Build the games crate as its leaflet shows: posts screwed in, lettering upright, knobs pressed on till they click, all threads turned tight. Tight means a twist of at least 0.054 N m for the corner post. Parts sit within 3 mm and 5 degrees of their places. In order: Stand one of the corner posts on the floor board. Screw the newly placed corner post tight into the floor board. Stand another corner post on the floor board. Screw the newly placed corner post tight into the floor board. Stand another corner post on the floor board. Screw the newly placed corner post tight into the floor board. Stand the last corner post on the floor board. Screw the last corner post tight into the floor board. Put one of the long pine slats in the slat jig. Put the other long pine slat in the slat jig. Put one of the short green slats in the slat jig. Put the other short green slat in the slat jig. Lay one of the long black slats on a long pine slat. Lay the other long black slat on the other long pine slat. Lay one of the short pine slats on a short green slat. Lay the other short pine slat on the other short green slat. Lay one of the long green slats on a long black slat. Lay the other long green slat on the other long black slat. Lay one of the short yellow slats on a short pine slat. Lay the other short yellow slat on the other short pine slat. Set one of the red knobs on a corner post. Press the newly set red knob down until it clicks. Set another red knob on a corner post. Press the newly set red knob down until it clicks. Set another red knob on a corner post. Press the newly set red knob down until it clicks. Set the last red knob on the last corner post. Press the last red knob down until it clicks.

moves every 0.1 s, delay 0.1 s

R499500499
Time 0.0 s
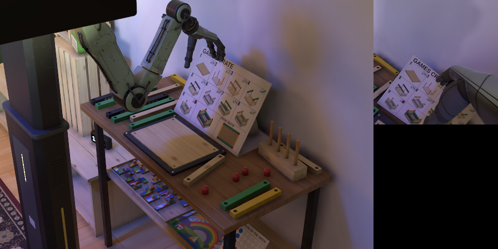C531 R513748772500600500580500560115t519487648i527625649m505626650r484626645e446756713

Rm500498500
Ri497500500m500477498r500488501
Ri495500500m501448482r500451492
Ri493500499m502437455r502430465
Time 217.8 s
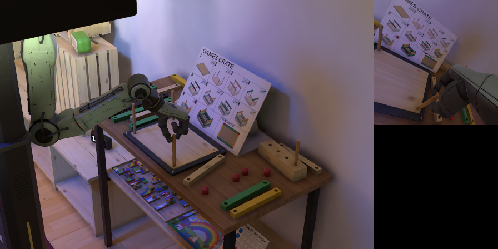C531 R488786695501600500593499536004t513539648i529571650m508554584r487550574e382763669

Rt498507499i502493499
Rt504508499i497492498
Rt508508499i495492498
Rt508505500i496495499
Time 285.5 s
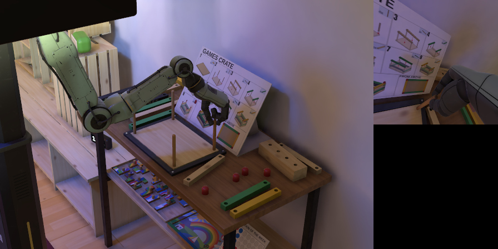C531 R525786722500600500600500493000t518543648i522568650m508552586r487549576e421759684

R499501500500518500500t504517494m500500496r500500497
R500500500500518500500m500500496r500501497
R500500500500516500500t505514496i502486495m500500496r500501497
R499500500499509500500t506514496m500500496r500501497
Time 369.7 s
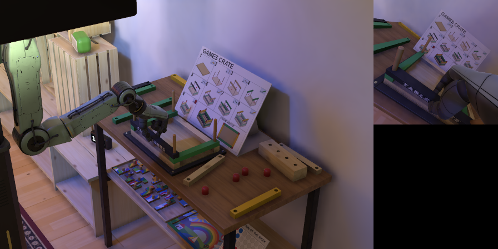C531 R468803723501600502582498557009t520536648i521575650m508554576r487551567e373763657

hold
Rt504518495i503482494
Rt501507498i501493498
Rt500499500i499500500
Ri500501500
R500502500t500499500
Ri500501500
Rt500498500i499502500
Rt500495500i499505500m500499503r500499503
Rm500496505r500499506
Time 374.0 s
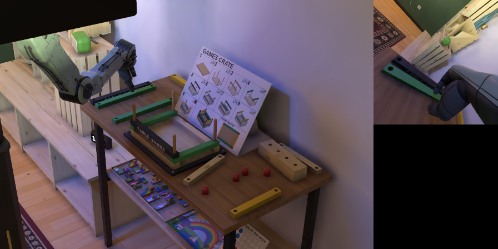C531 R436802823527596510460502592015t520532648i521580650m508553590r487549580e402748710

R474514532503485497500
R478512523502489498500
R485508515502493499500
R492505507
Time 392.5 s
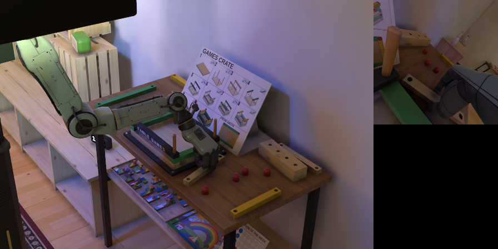C531 R516816692500600500577500436011t520534649i521577651m508552590r487548580e411758674

Rt501517495i502483494m500499496r500500496
Rt503524492i504478491
Ri504479492m500500496r500500496
Ri504478492m500500496r500500497
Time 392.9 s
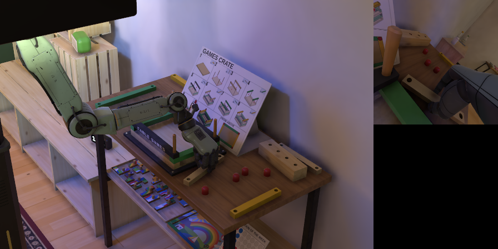C531 R516817692500600500577500436008t519535648i521575650m508552586r487548576e411758674

Rt502522493i503477492m500500496r500500497
Rm500500496r500501497
hold
R501500500m500500496r500501497
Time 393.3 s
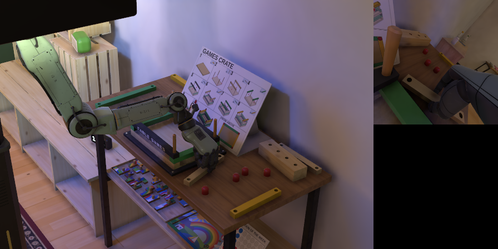C531 R516817692500600500577500436008t519536648i521575650m508552581r487549573e411758674

R501494500
R500487500t503522493m500501497r500501497
R499480500
R499476500
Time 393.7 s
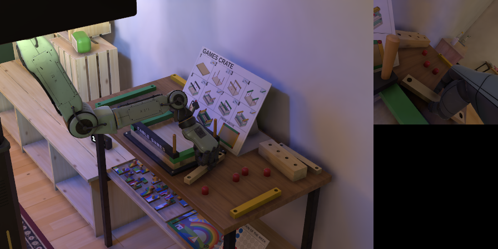C531 R516813692500600500577500436008t519536648i521575650m509552577r487550569e411758674

R500479500m500501499r500501499
R501485500
R501493500
hold
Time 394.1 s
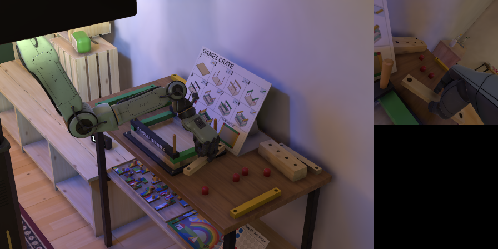C531 R516804692500600500577500436009t519536648i521575650m509554576r487551568e411758674

hold
hold
R500496500e500495500
R500488500e500488500
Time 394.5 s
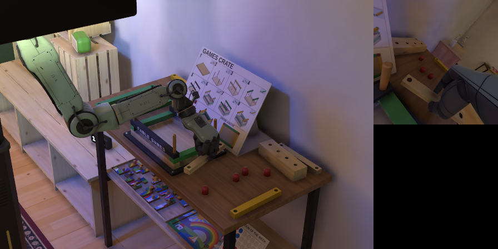C531 R516803692500600500577500436009t519536648i521575650m509554576r487551567e411758674

R500483500e500482500
R499485500e500483500
R499491500e500489500
R500498500
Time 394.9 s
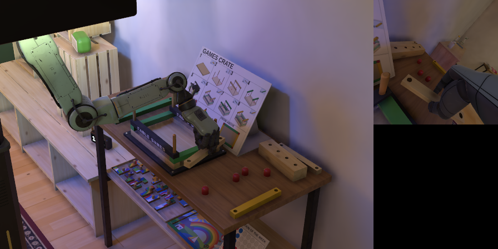C531 R516796692500600500577500436009t519536648i521575650m509554576r487551567e411751674

hold
hold
hold
hold
R498491503500503500500
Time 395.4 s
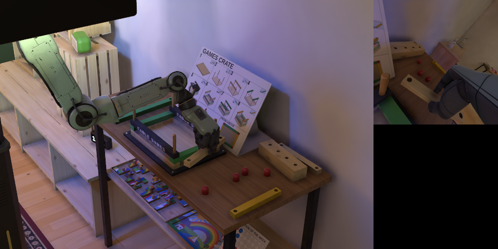C531 R516796692500600500577500436009t519536648i521575650m509554576r487551567e411750674

R496480507500507500500
R495469511500511500500
R493462516500514500500
R491461520500513500500
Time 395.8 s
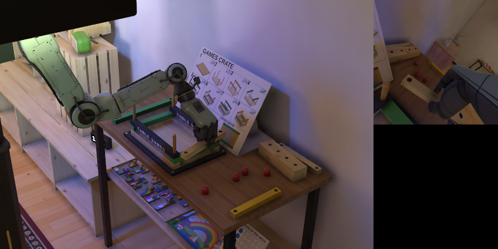C531 R514788694500600500570500429009t519536648i521575650m509554576r487551567e414749677

R489465523500509501500
R490478521500505501500
R492492517
R495499510
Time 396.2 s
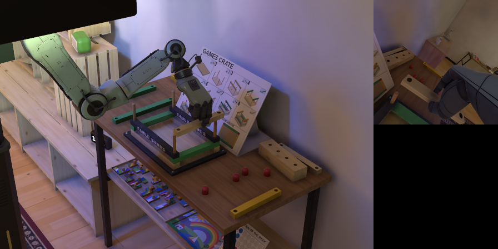C531 R510774703501600500559500419009t519536648i521575650m509554576r487551567e418746684

hold
hold
Rt504523493
R500502501
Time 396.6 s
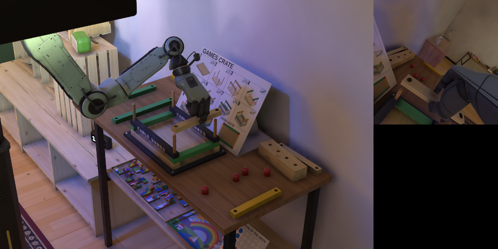C531 R509773706500600500559500419009t519536648i521575650m509554576r487551567e418746685

R498506505500501500500
R496511509499502499500
R496513508
R497514505
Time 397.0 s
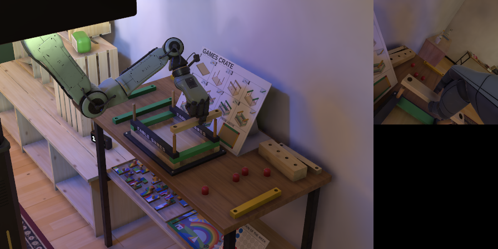C531 R508775708501600500558499418009t520536648i521575650m509554576r487551567e418746686

R499512502
R500509500
R500505500
R500502500
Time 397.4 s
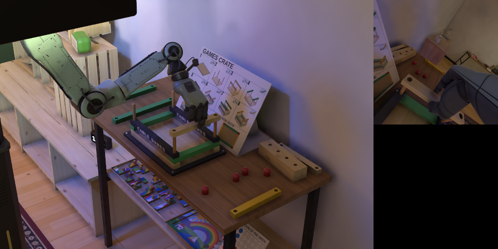C531 R507780709501600499558499418009t520536648i521575650m509554576r487551567e417746686

hold
hold
R500508500499500501500
R501516500
R501523500
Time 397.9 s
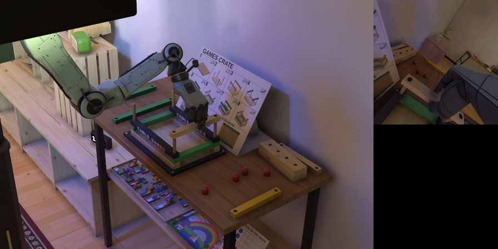C531 R507782709500600499558499418009t520536648i521575650m509554576r487551567e417746686

R500528500
R499528499
R500523499
R500517500
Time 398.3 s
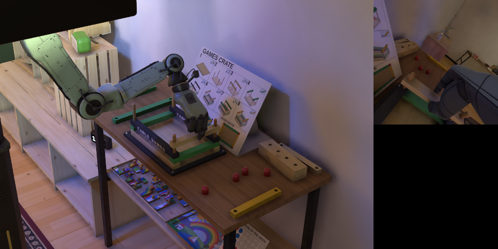C531 R507793709500600498558499418009t520536648i521575650m509554576r487551567e415747685

R500512500
hold
R500502500
hold
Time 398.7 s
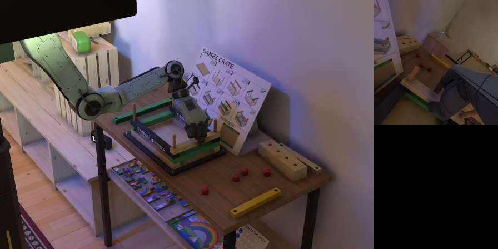C531 R507798709500600498558499418009t520536648i521575650m509554576r487551567e415747684

hold
R500501500t502512497i502489497
Rt499500500i500499500
Rt500499500i500501500
hold
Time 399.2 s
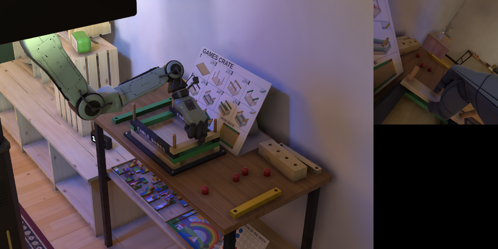C531 R507798709500600498558499418011t520535649i521576650m509554576r487551567e415747684

Rt501500500
Rt500499500i500501500
Rt500495500i499505500m500500501r500500501
Rt500495500i499506500m500501504r500498506
Rt500497500i499504500m500500506r500499506
Rm499498509r500499507
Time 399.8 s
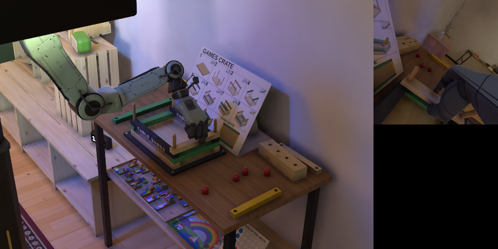C531 R507798709500600498558499418019t520529649i520582650m509554579r487550571e415747684

Rt500501500r500499506
Rm500501504r500499505
Rm500500503r500499503
Rm500500503
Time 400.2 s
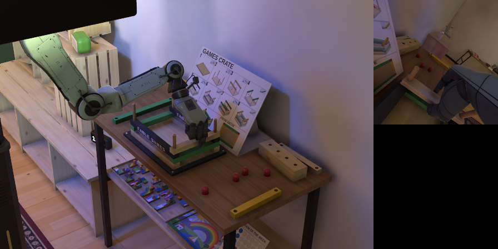C531 R507798709500600498558499418019t520530649i520583650m508553586r487549579e415747684

Rm500500502
R500495500i500499500m500500502
R500485500
R504476499499496500500
R510471498498489500500
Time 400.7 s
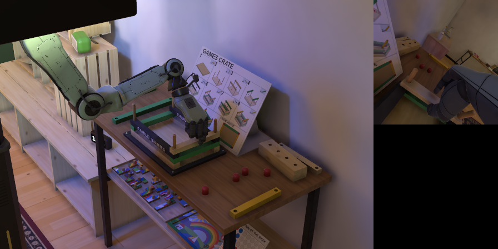C531 R507795709500600498558499418018t520530649i520583650m508552589r487548579e415747685

R516471497497484500500
R521475496497483500500
R525478495497482500500
R526479494497482500500
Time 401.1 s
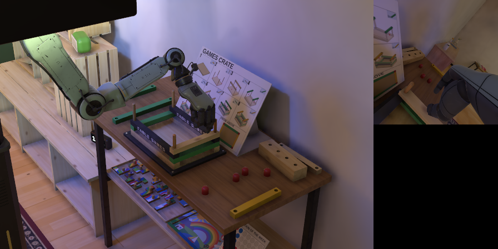C531 R514782708501600495573496432018t520530649i520582650m508552590r487548579e417746684

R526481495498482499500
R526482495498482499500
R525483494498482499500
R526484494498482498500
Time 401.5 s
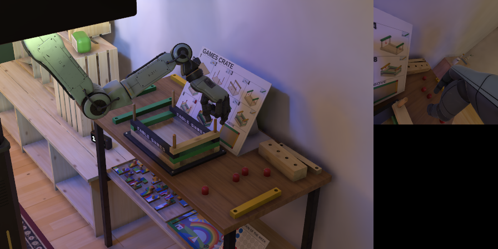C531 R526773705502600491589494456018t520530649i520582650m508552590r487548579e422745682

R526485494498482498500
R526486494498482498500
R526486494498482498500
R526487494498482498500
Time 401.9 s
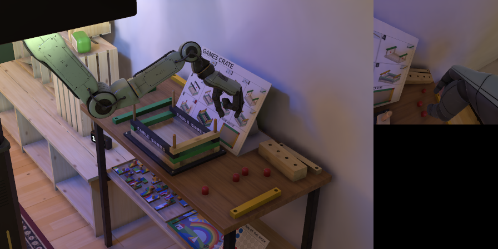C531 R538765702507599489598491483018t520530649i520582650m508552590r487548579e428742680

R527487494499482498500
R527488493499482498500
R528488493499482497500
R528489493500482497500
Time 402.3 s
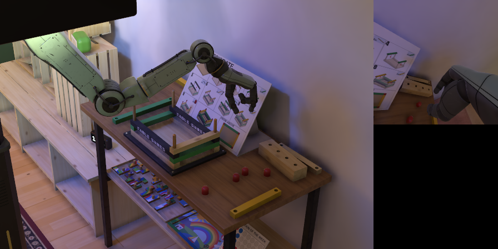C531 R550759699513598488599489511018t520530649i520582650m508552590r487548579e436738676

R529490493500482497500
R531491492500482497500
R531493492500482497500
R531496492500483498500
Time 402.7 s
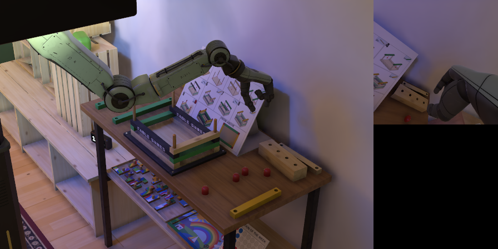C531 R563754696520598491591485538018t520530649i520582650m508552590r487548579e446731672

R527501493500486498500
R520505495500490498500
R510507498501494499500
R503504500
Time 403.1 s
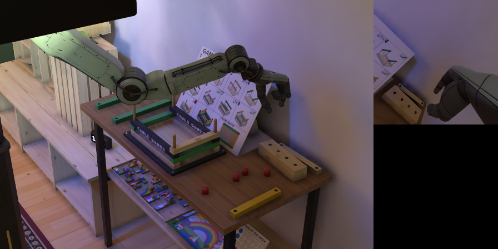C531 R575753693524597494581483557018t520530649i520582650m508552590r487548579e456722667

hold
hold
hold
hold
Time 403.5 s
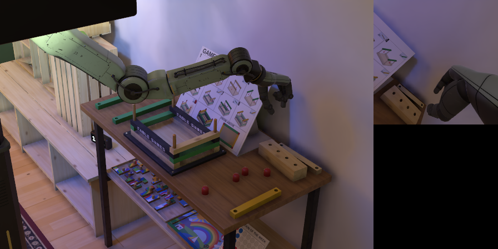C531 R576754693524597496580483558018t520530649i520582650m508552590r487548579e457721667

B501500500
R500501500 B508500500
B521500500
B534500500
B543500500
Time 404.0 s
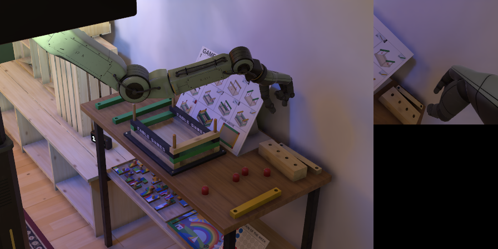C531 R578753695525597496580482558018t520530649i520582650m508552590r487548579e460721669

B547500500
B544500499
B536500499
B525500500
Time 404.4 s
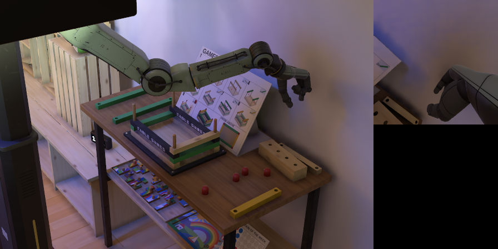C531 R596755708524597496580483558018t520530649i520582650m508552590r487548579e475721681

hold
hold
Ri500505500
R496497494500500500500i500501500
